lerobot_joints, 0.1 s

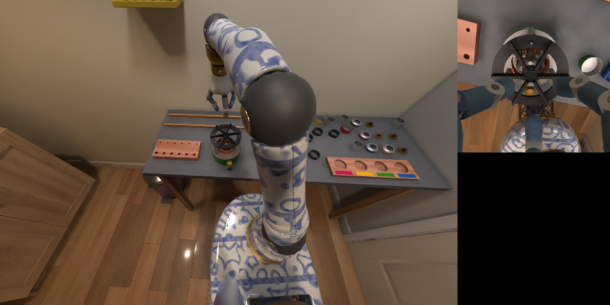R joints -41 18 -28 82 6 82 124, 490 140 268, 1 -4 -100, -36 -93 3, 42, tips 0 -29 147, 25 15 146, -25 14 147. Torso joints 536. Base. Camera 11 147 671, 56 -3 -83, -5 -100 0
{"j1.pos": -40.6, "j2.pos": 17.7, "j3.pos": -28.0, "j4.pos": 82.5, "j5.pos": 6.1, "j6.pos": 82.0, "j7.pos": 124.2, "grip.pos": 30, "thumb_x.pos": 0.0, "thumb_y.pos": -29.0, "thumb_z.pos": 146.9, "index_x.pos": 25.3, "index_y.pos": 14.6, "index_z.pos": 146.5, "middle_x.pos": -24.9, "middle_y.pos": 14.3, "middle_z.pos": 146.7, "t1.pos": 536.4, "forward.pos": 0.0, "left.pos": 0.0, "turn_left.pos": 0.0}

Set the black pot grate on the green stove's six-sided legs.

{"j1.pos": -39.4, "j2.pos": 19.4, "j3.pos": -28.0, "j4.pos": 78.0, "j5.pos": 6.8, "j6.pos": 84.9, "j7.pos": 123.6, "grip.pos": 30, "thumb_x.pos": 0.0, "thumb_y.pos": -28.7, "thumb_z.pos": 147.0, "index_x.pos": 25.4, "index_y.pos": 14.8, "index_z.pos": 146.4, "middle_x.pos": -24.7, "middle_y.pos": 14.5, "middle_z.pos": 146.7, "t1.pos": 536.4, "forward.pos": 0.0, "left.pos": 0.1, "turn_left.pos": 0.0}
